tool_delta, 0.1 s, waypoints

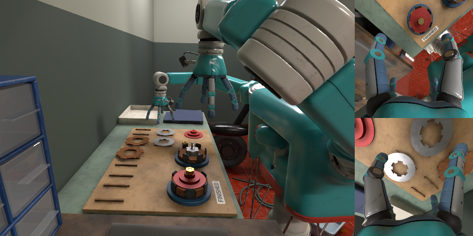R -84 348 1071, -1 100 0, -100 -1 3, 126, tips 0 -70 123, 90 0 114, 0 70 124, -93 0 112. L 79 131 518, 0 100 0, 0 0 100, 126, tips 0 73 123, 73 0 123, 0 -73 123, -73 0 123. Base. Camera 1223, 1 31 95, 100 -2 0

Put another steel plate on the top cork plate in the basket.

R498499500500500500499t500501500i504500497m500499500r497500497 L501500500 B501500500
